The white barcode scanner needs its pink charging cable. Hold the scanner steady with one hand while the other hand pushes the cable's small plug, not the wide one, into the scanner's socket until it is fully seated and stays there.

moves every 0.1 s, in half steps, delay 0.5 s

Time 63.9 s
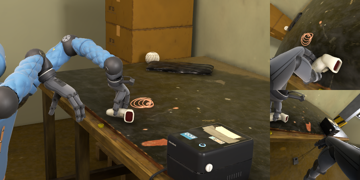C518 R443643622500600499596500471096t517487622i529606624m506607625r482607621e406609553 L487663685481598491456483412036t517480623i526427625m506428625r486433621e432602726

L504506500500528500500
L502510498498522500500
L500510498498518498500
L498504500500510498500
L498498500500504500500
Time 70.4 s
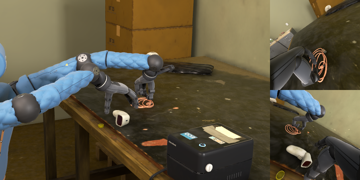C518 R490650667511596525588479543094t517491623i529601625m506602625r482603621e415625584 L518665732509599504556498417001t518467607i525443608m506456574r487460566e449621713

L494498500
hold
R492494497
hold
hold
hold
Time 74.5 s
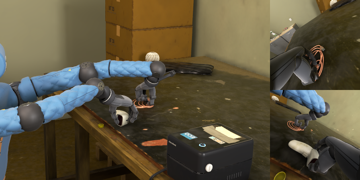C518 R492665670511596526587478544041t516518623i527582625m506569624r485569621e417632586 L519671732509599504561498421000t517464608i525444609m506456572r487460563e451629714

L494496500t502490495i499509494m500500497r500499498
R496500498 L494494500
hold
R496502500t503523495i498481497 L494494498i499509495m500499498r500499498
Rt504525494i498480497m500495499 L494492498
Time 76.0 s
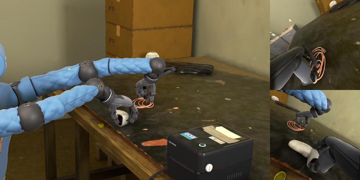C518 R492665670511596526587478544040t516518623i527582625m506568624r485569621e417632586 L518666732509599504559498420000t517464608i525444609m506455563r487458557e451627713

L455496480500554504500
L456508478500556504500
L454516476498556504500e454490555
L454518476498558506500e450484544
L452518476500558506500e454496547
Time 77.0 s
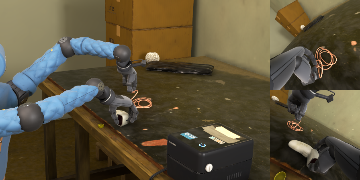C518 R492665670511596526587478544040t516518623i527582625m506568624r485569621e417633586 L499654723504600498480499402000t517464608i525444609m506455563r487458557e426607740

L460518479498556504500
L466518475498548504500
L474518472500534502500
L484520469500518502500
L497524466
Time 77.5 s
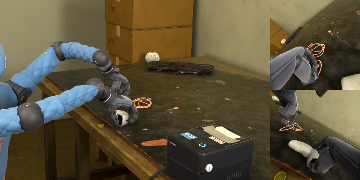C518 R492665670511596526587478544040t516518623i527582625m506568624r485569621e417632586 L485661716498600497428496431000t517464608i525444609m506455563r487458557e413618758

L502520470500502500500
L501508484
L498498496498500500500
L498496500
hold
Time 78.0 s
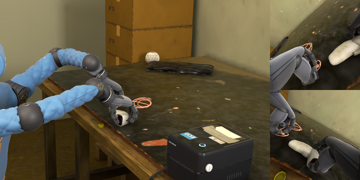C518 R492665670511596526587478544040t516518623i527582625m506568624r485569621e417632586 L480667708495600497412494453000t517464608i525444609m506455563r487458557e412623761

hold
hold
L500496500
L502496500
hold
hold
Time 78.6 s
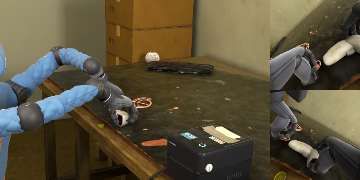C518 R492665670511596526587478544040t516518623i527582625m506568624r485569621e417632586 L481669706495600497412494454000t517464608i525444609m506455563r487458557e413622760

L498496498502500500500
L502496494506502506500
L507494490509504513500
L505494486507502511500
L501496486
L501498488
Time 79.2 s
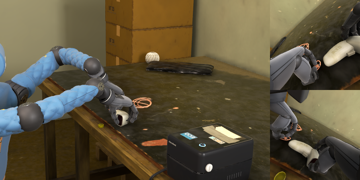C518 R492665670511596526587478544040t516518623i527582625m506568624r485569621e417632586 L481669706495600497412494454000t517464608i525444609m506455563r487458557e413622759

L501498490
L501496490
L501496490
L499496490
L499498490
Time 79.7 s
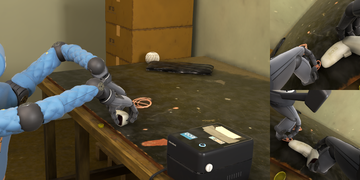C518 R492665670511596526587478544040t516518623i527582625m506568624r485569621e417632586 L482668704488599502412490455000t517464608i525444609m506455563r487458557e417616754

L501498492
L501498492
L499496492
L499496492
R496502500
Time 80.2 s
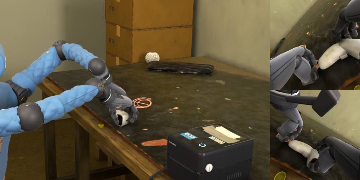C518 R492665670511596526587478544040t516518623i527582625m506568624r485569621e417632586 L483668702488599502412490454000t517464608i525444609m506455563r487458557e418614752

hold
Rt506528493
L498498496
hold
hold
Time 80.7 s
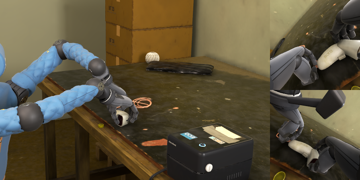C518 R492665670511596526587478543040t516518623i527582625m506568624r485569621e417632585 L484668700488599502412490454000t516464608i525444609m506455563r487458557e419613751

L498498498500502500500
L498498500
L496498504498502498500
L496498504
L496498504500500500500
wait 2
R496500500t504522495i498484498m500497499 L498498500t502492497i499507496
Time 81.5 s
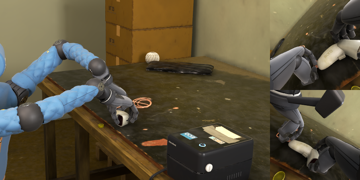C518 R492665670511596526587478544040t516518623i527582625m506568624r485569621e417632585 L484668700488599501411490455000t516464608i525444609m506455563r487458557e419613751

R496498500t501507499i499494500m500499500 Lt501497499i500503499
Rt500499500i500501500m500501500r500501500 Lt500501500i500499500
R496496500t500499500i500501500m500501500r500502500 L496498500t500502500i500498500
Rt500499500i500502500m500502500r500503500 L496498502t500503500i500497500
R496490498t500498500i500502500m500503500r500503500 L496494502t500503500i500497500
R493466489t500494500i500505500m500508500r499507500 L496484502t501507500i501493500m500501505r500501504
R490440477t500490500i501510500m500516500r499513500 L496472502t501508500i501491500m500502507r500502506
R484434453500506500500t500486500i501513500m500517501r499515501 L496466502t501507500m500501508r500502507
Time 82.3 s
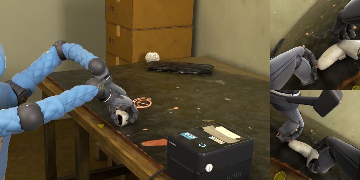C518 R492665670511596526587478544043t517516623i527584625m506569624r485570621e417632586 L484668701488599501411490456000t516464608i525444609m506455563r487458557e418614752

R478444426500514500500m500515500r499515500 L498464500m500500506r500501506
R475458408500520500500i500503500 L498462498m500499504e503490490
R476472402500522500500i500498500 L498458496m500500503e505490488
R477478408500520500500i500496500 L498456494r500500501
R480480418500518502500i500496500 L498458494m500500501
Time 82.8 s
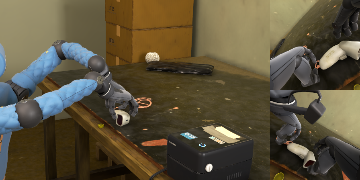C518 R491656667511596526587478543061t517509624i528592625m506581625r484581621e416629584 L483665702488599501411490456010t517472608i526435609m506457569r487459561e417613753

R483484434500516502500i500497500 L498474496
R486488453500510500500i500498500
R492494473498506500500 L498498500
hold
hold
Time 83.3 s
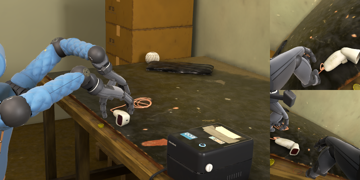C518 R485647641517596523594478525077t516500623i528595625m506593624r483593621e412618558 L483654701488599501411490456014t517475608i526433609m506457575r487460566e416609751

hold
hold
Lt500502503i500496505m500500504r500500501
Lt500512512i501484514m500497520r500502513
Lt500524515i502470515m500476541r500489538
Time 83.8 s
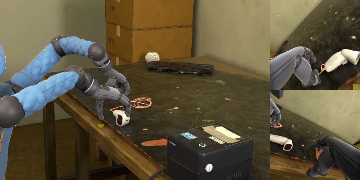C518 R484646634518596522596478519076t516500623i528593625m506593624r483593621e409616553 L484653701488599501411490456014t517475608i526433609m506456575r487460566e416609750

Lt500532510i503471508m500445543r497454552
Lt500527503i502479500m500447528r495435539
Lm500465508r495445515
Lm500483500r498478501
Lm500491499r499491498
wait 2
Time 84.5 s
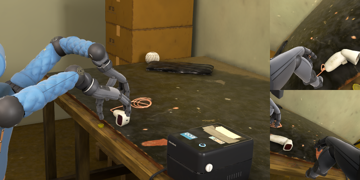C518 R484646634518596522596478520076t516500623i528593625m506593624r483593621e409616553 L484653701488599501411490456076t517503623i528400625m506421623r486436616e416609750

Lr500498500
hold
hold
hold
hold
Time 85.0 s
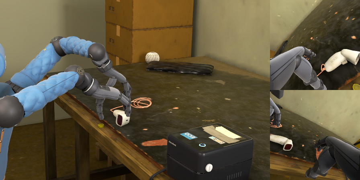C518 R484646634518596522596478520076t516500623i528593625m506593624r483593621e409616553 L484653701488599501411490456096t517513622i529396624m506394625r482395621e416609750

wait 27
L510500475504502504500t500494501i500501500m500501500r500501500
L522506450505502510500t500489502i500505501m500505500r500505500
L529512434505502512500
L529520436505502512500t500493500i500502499m500505500r500504500
R496496500 L515528457503502508500t500495500m500505500r500504500
L503536482t500495500m500505500r500504500
L498538498t500494500i500502499m500505500r500504500
L496534500t500494500i500505500m500505500r500504500
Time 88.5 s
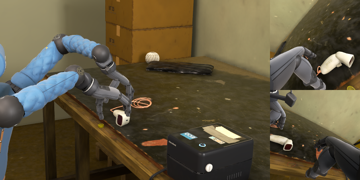C518 R484646634518596522596478520076t516500623i528593625m506593624r483593621e409616553 L487654694483598504411486456090t517505623i528402626m506396624r482396621e420605744

L496520500t500494500i499506500m500505500r500504500
Lt500495500i499506500m500505500r500504500
Lt500495500i499506500m500505500r500504500
Lt500496500i499506500m500505500r500505500
Lt500496500i499506500m500505500r500505500
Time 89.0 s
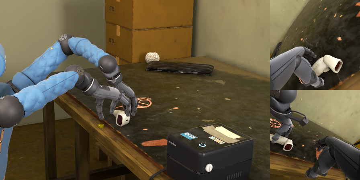C518 R484646634518596522596478520076t516500623i528593625m506593624r483593621e409616553 L490665686478597506412483457074t517495623i528405625m506405624r483403621e428604734

Lt500497500i499505500m500505500r500505500
Lt500497500i499505500m500505500r500505500
Lt500497500i500505500m500505500r500505500
Lt500497500i500505500m500505500r500505500
Lt500497500i500505500m500505500r500505500
